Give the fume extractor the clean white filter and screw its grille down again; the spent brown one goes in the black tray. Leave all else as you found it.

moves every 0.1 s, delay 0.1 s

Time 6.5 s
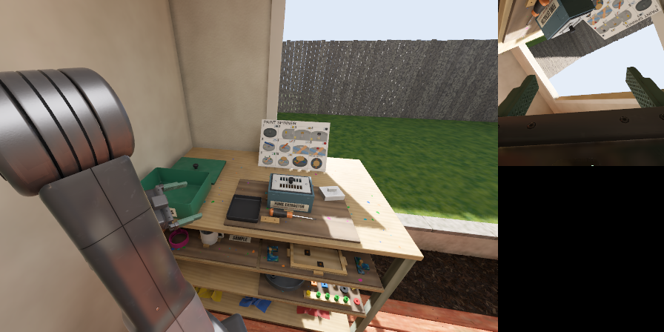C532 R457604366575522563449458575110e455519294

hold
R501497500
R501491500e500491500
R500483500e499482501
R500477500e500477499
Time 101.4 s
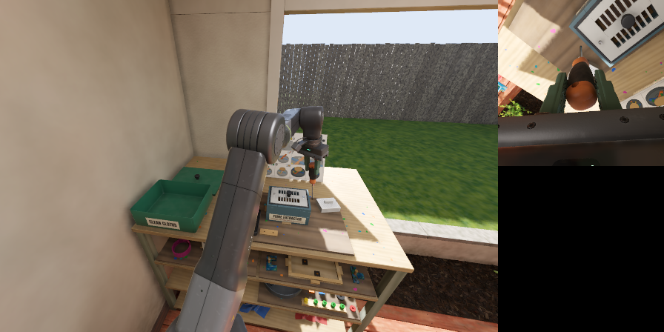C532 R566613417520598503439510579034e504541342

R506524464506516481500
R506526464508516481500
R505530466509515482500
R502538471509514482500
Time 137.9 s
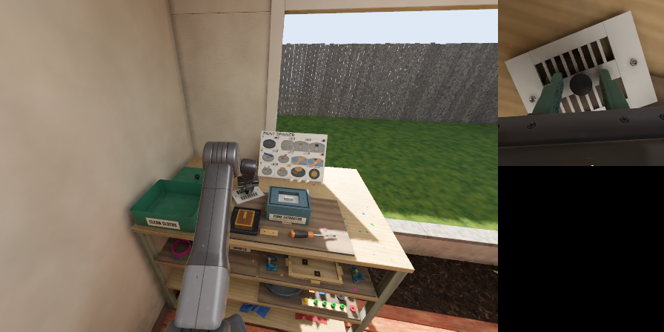C532 R497679468494593535599500517045e481572373

R500499499501500500470
hold
hold
hold
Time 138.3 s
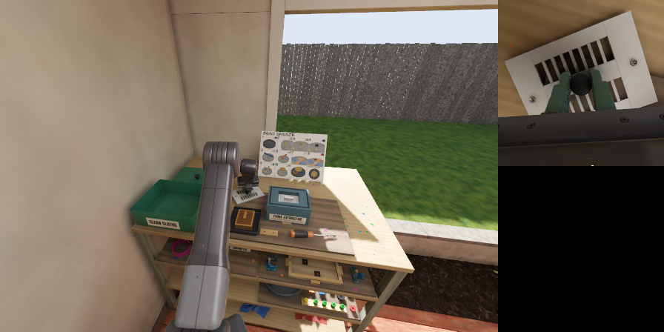C532 R497679468494593536599500517025e481572373

hold
R499498499
R499496499
R499491498
R500484498
R500477498500501500500
R503465497500503500500
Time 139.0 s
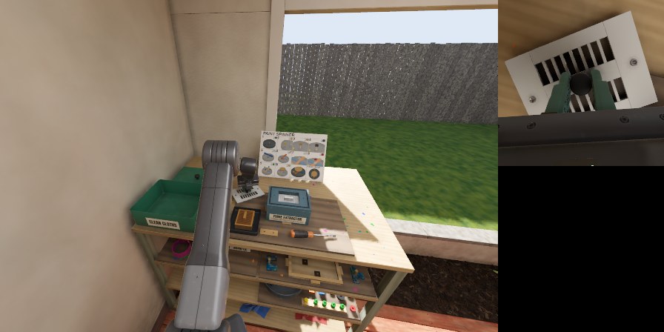C532 R497676468494593536599500517025e481570371

R507454494499506500500
R513446490499510500500
R518446487499512500500
R528459479499514500500
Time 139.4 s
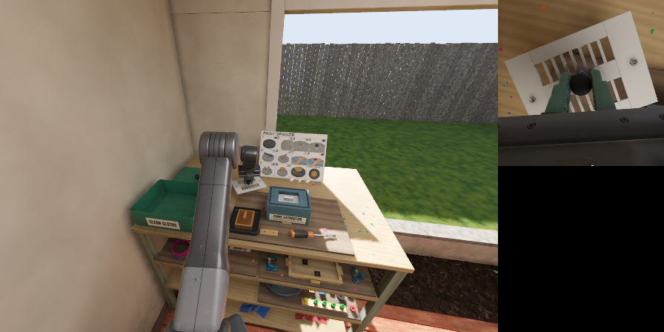C532 R500658466497593535600500508025e481560365

R539475472499515499500
R546489467500514499500
R548496465500513500500
R549499464500513500500
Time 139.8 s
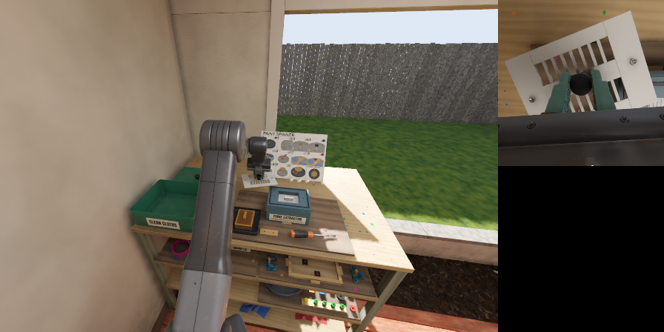C532 R516646455505594534599500487025e486550356

R549499464500514499500
R549499464501514499500
R547499466501513500500
R537503473500510500500
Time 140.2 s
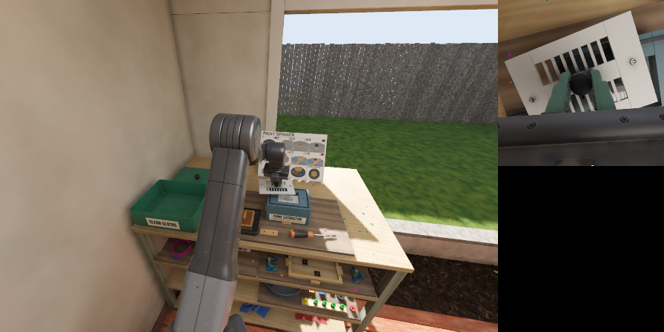C532 R537646441512593534594500467025e494545349

R524507481500507499500
R512508490
R504506495
R500503498
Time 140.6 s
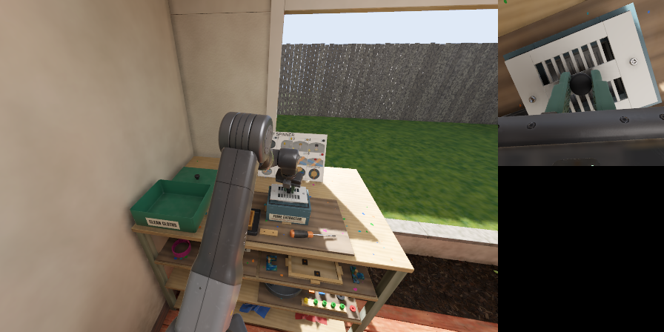C532 R548649433516593532590500457025e499544347

hold
hold
hold
R499501499501500500500
R499503498
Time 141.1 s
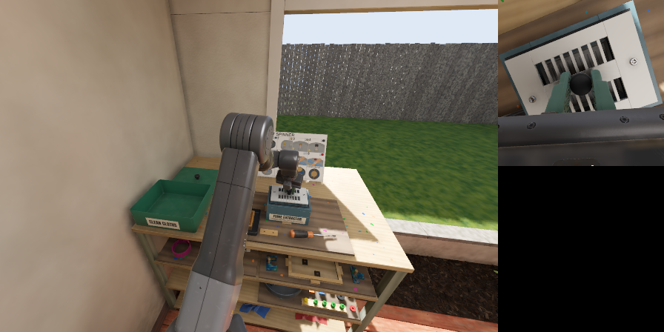C532 R549650432516593532590499457025e499544347

R500503498
R500502498
R499502499
R499502499
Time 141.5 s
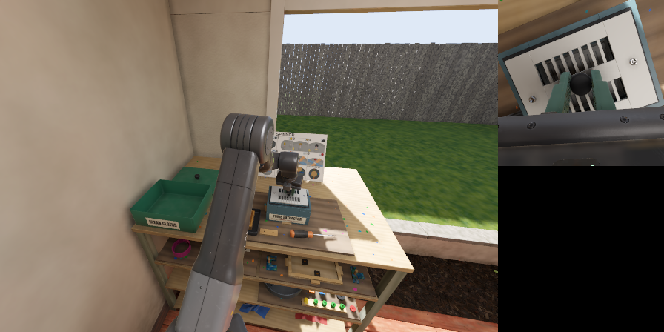C532 R549652432516593533590500457025e500545348

R499502499
R500501499
R500501498
R500502498
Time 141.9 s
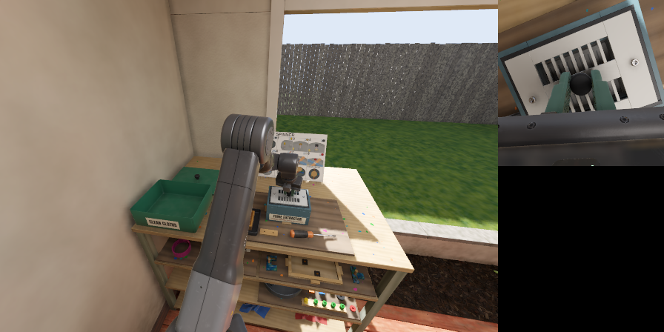C532 R549653432516593533590500457025e500545348

hold
R499500499500500500500
hold
hold
R500499499
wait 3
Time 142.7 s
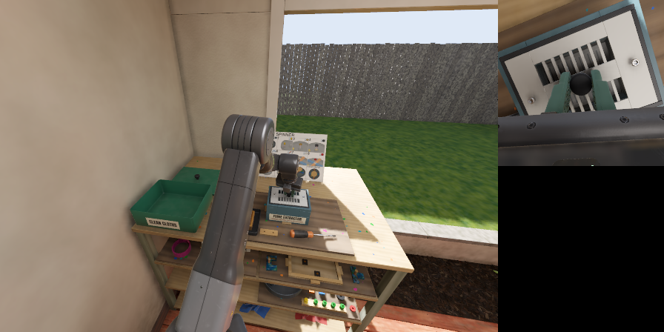C532 R549654432516593533590500457025e500545349

hold
hold
hold
hold
R499499499500500500518
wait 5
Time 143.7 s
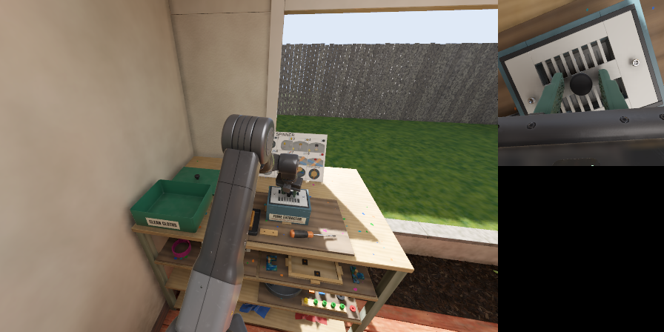C532 R549654432515593533590500457043e500546349

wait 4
R500497498
R498491495
R497483491499497499500
R498474486496487496500
R501470481493477492500
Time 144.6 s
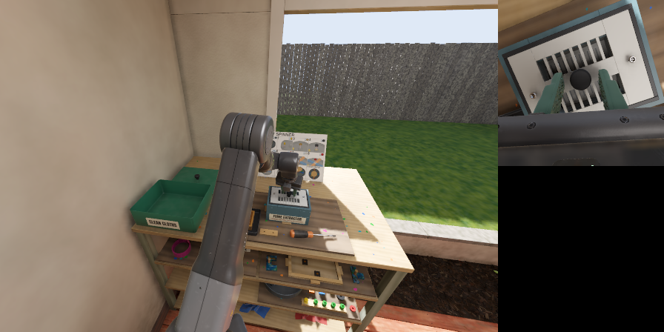C532 R549652431515593533591500458043e499543346

R505477475490467489500
R507488472487460488500
R509495470486457488500
R510497469486456488500
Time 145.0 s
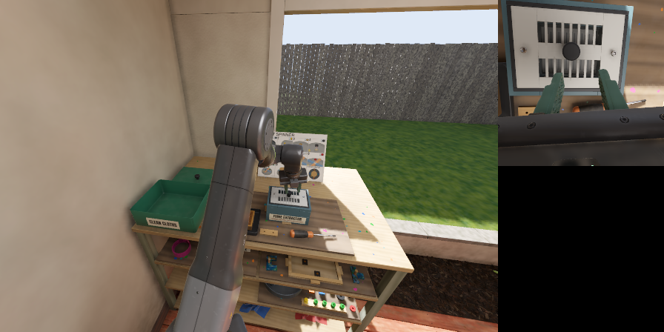C532 R550642421516595526598483504043e499538339

R511498468486455490500
R510499469486455491500
R510501469486455492500
R510503469485455493500
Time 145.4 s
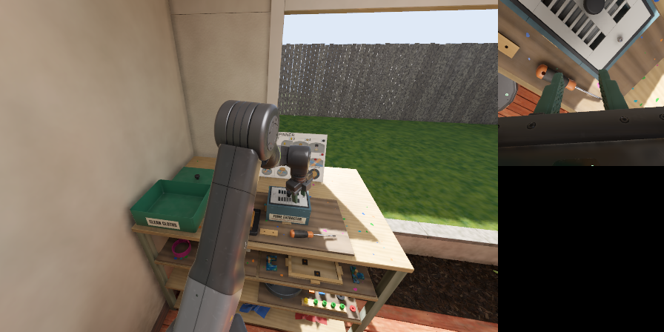C532 R555641410516597518576476560043e500535334

R510508470485455494500
R508513474487459495500
R505520482491472497500
R502524491495486499500
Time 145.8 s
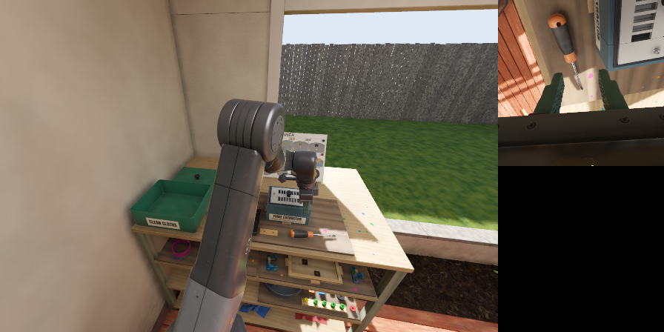C532 R559645396517598507513490599043e502534333

R500521497498494500500
R500513499
R499505499
hold
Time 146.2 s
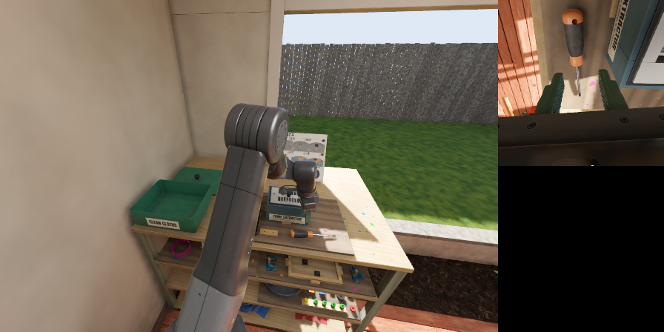C532 R560653394517598505499495600043e504537336

R499499499
hold
R499501499
R495508499500501500500
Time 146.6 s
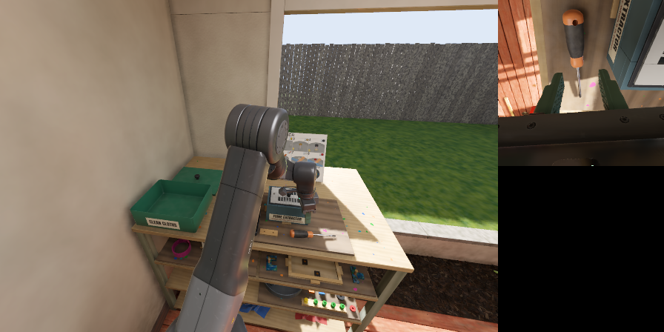C532 R560654394517598505499495600043e504537336

R490518498
R485527497500501499500
R484532497500502499500
R484532498
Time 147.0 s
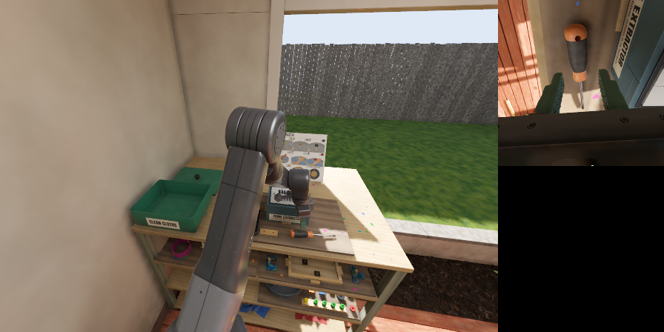C532 R556661394517598505501495600043e504539339

R488530498501501500500
R494524499501501500500
R499519499
R502514500
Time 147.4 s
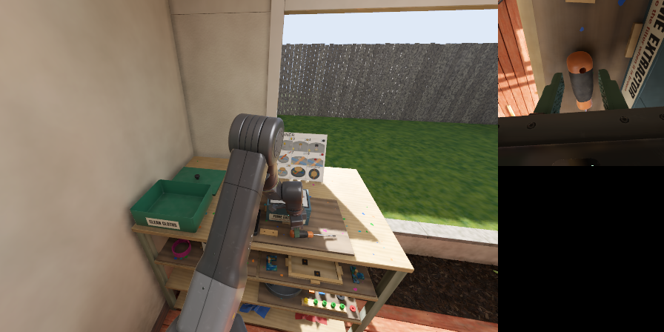C532 R552675393518598505503495600043e505544346

R502512499
R501508499
R500505499
R500502500
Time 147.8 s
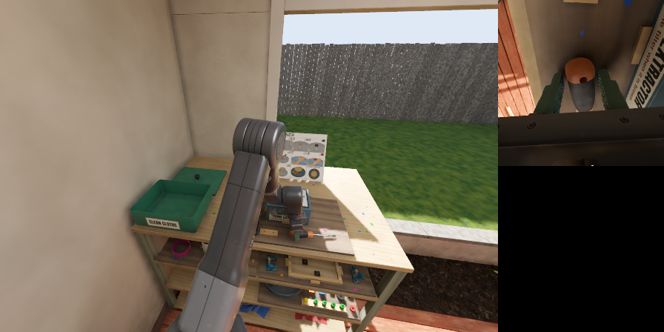C532 R552680393518598505503495600043e506548349

hold
hold
R500499499500500500485
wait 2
R499499499
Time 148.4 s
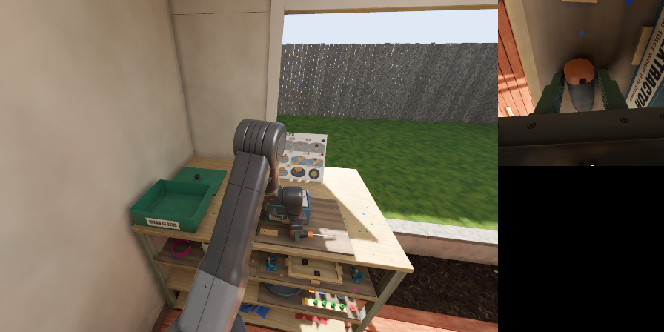C532 R553680394518598505503495600043e507548349

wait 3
R499499499500500500494
hold
R499496497500499501500
R499491495499497502500
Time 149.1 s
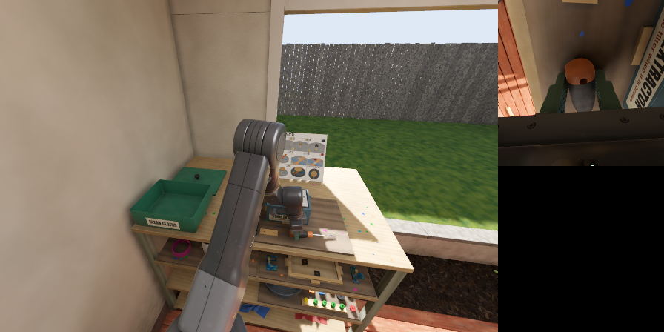C532 R552680393517598505503495600033e507548349

R495482490496493504500
R488472485493488506500
R477466482491482510500
R465465482490477514500
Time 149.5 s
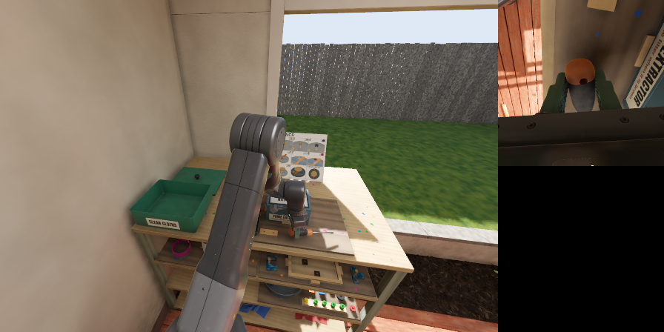C532 R549671389510600500489502599033e505544344

R461466484490475516500
R464465486490475517500
R473465489491475518500
R485466493493475519500
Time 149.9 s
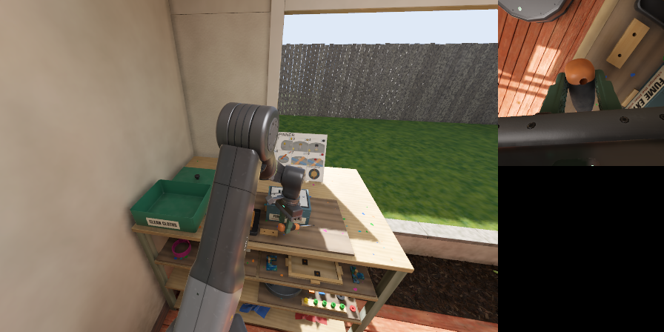C532 R536659383492599487458508590033e500537337

R500474498495479517500
R514483503497486512500
R520485507501493504500
R517481509506497496500
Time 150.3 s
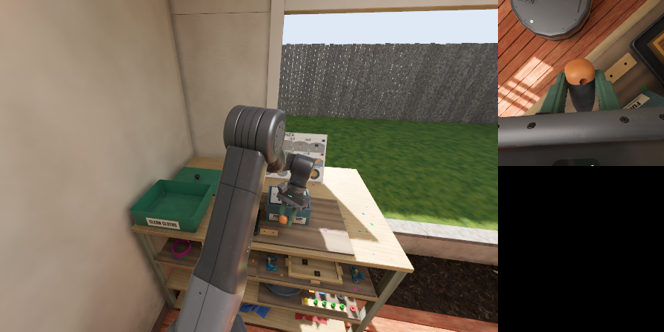C532 R536647383474593474431501572033e503538338

R514475512511499490500
R515471516514499486500
R517469518516499485500
R518470518516500485500
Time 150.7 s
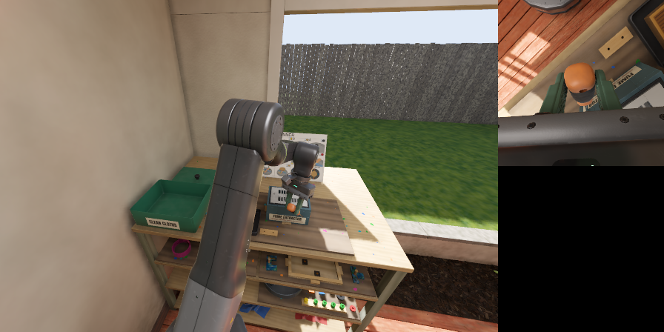C532 R543636389489599488430500571034e501534332

R520473519515500485500
R520475520514500485500
R519478519513500486500
R517482517512500488500
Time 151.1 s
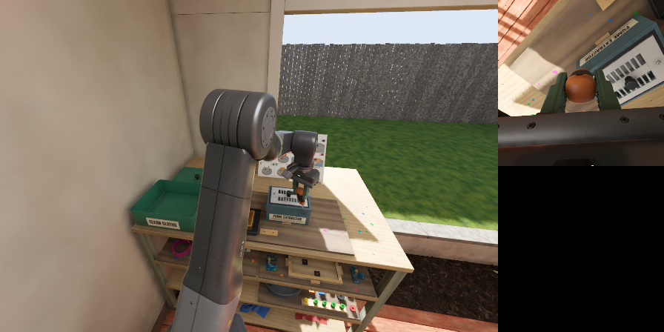C532 R551625398510599509430501571032e497529325

R512482511509500492500
R504478503
R501474500
R501474502501499500500
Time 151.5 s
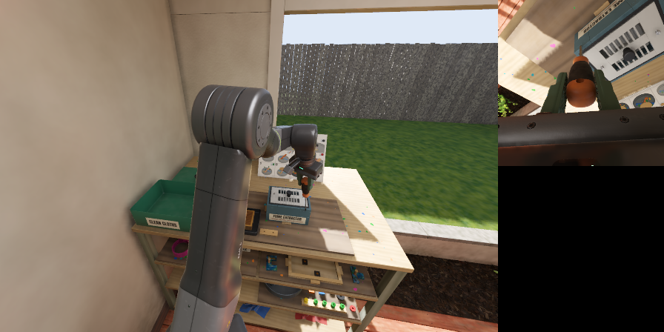C532 R556617401519596519430500571032e495527321

R505478513497499503500
R510482529493498506500
R514487541491497508500
R515488544491497508500
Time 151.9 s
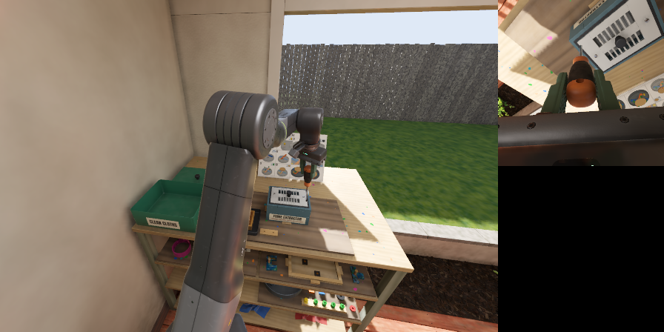C532 R559608410513598513428501570032e498529326

R512490538493498507500
R509491529495498506500
R506493519497499504500
R504495510498499502500
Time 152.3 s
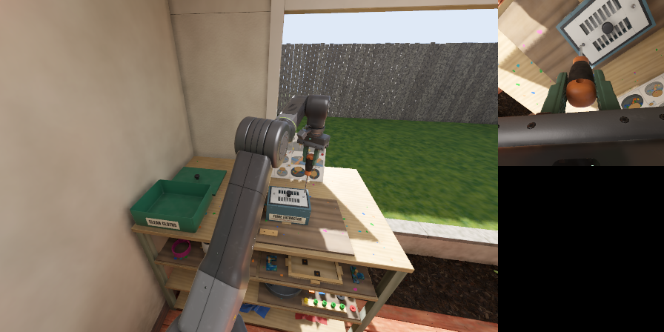C532 R564605425502600502426500567032e508546346

R501497503
R500498500
hold
hold
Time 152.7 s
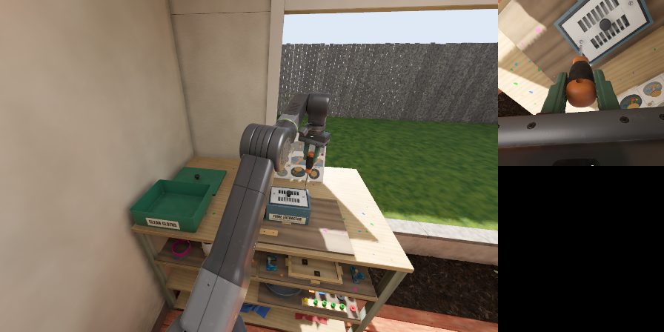C532 R565604427501600501425500567032e510552351

R501505500500500501490
R501511501
R501514500
R499511498
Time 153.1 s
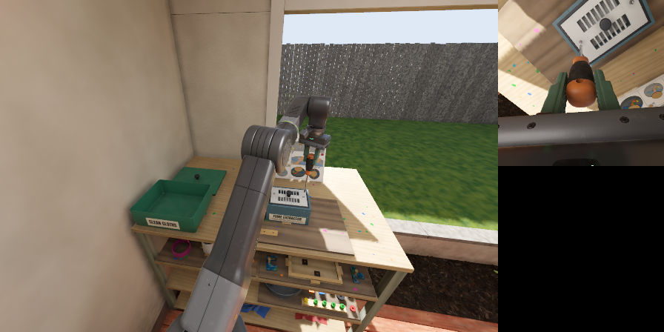C532 R565608428500600501425500567032e511553352

R499508498
R499506498
R500508499
R500508499500504500500
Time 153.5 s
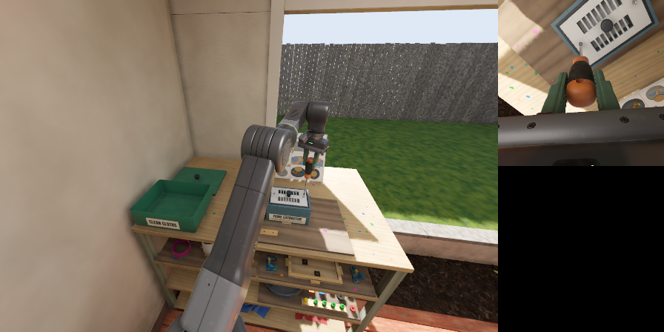C532 R565612428500600501425500567031e511553352

R499505499500525500500
R499504499500547500500
R499504500499557500500
R499503501500560500500
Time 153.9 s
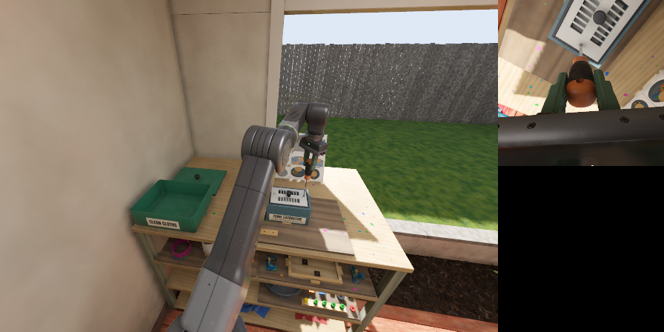C532 R565613428501600500462500593031e511553352

R499503500500560500500
R500503500500560500500
R500503501500560500500
R500503501500560500500
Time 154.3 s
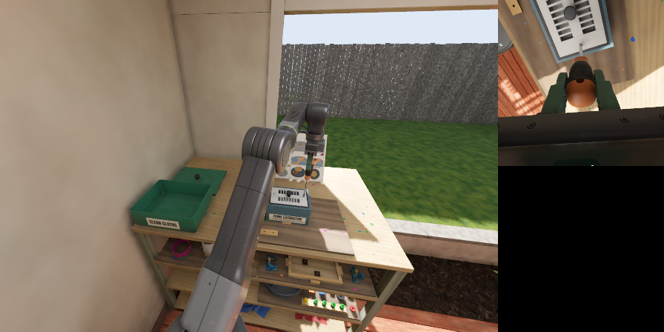C532 R565613429500600500547500588031e511554353

R500503500500560499500
R500503500500560499500
R501503500501560500500
R501503499501560500500
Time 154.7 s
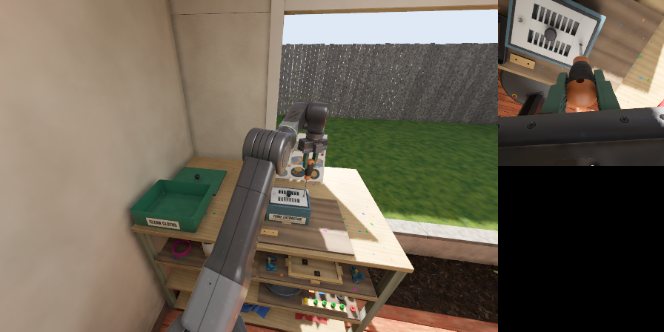C532 R566613429500600499598500520031e511556354

R501503499501560500500
R501503499500560500500
R501503499500560500500
R500503498500561499500
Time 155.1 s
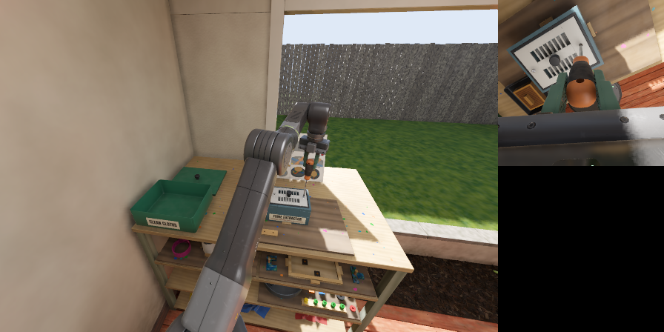C532 R566613429499600499578500437031e512556355

R500503498500561499500
R500503498500560500500
R500503498501560500500
R499503498501560499500
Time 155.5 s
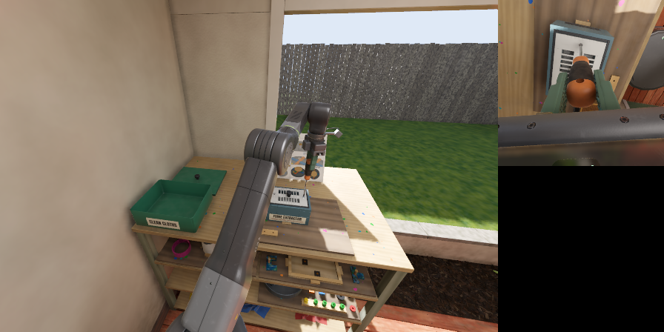C532 R566613429499600499512499401031e512556354

R499503498500560499500
R499503498500560500500
R499503498500560500500
R499503498500560500500
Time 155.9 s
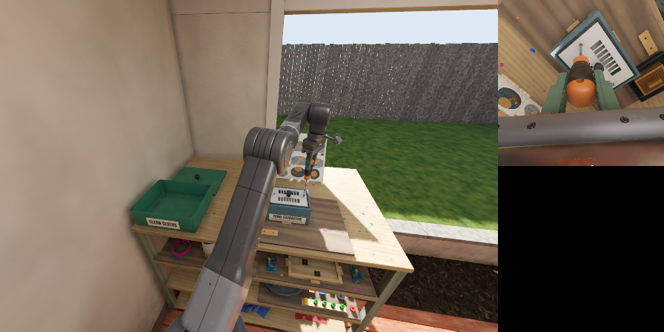C532 R566613428499600500424499435031e512555353

R498503499500560500500
R498503499500556499500
R499503499500536499500
R499502499500514500500
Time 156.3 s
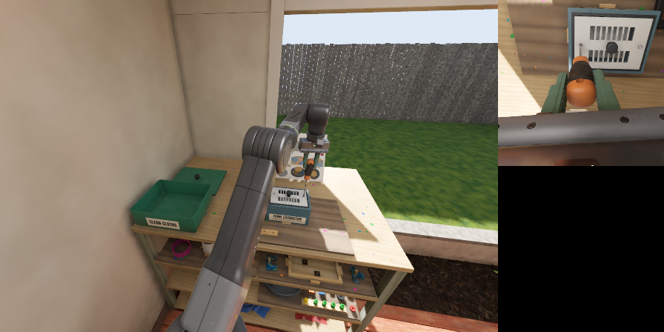C532 R566613428500600500401500511031e511554352

hold
hold
R499498498
R500495498500496500500
R500494498500476500500
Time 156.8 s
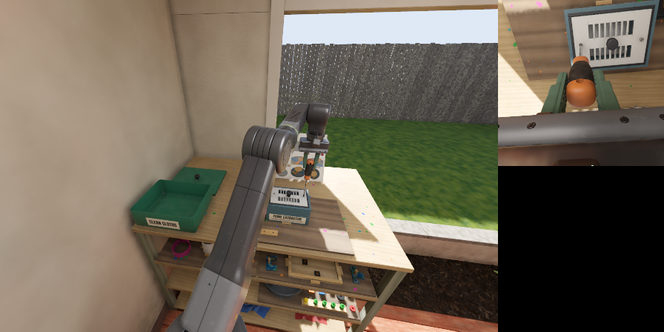C532 R566613428500600500401500517031e511554352

R500496498500454500500
R501498499500444500500
R501499499500442500500
R501499499500441500500
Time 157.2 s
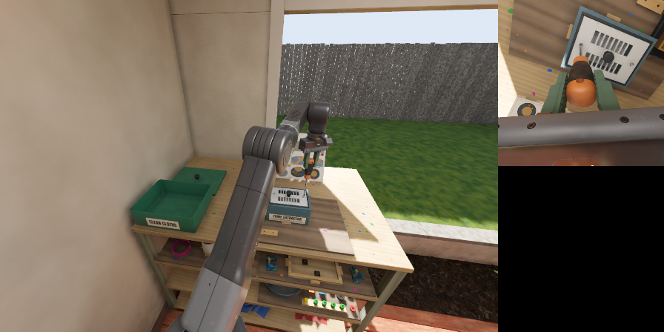C532 R566612428500600500404500472031e511554353

R500498499500441500500
R500498500500441501500
R500499500500441501500
R500500500500441500500
